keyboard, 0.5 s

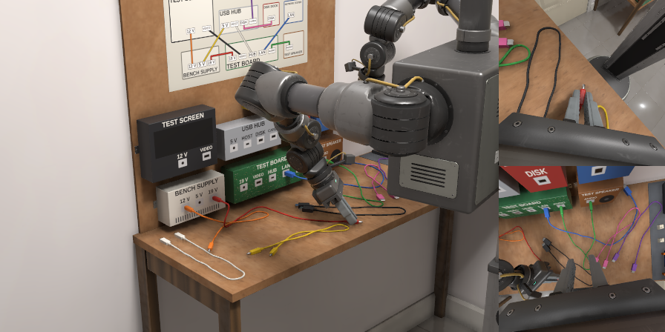R 280 564 1838, -18 97 18, 69 0 72, 26. L 244 764 1670, 57 82 -10, -18 0 -98, 10. Base. Camera 780, -1 35 94, 100 2 0

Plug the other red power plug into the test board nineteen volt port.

L> a27 r41 w7 q16 x4
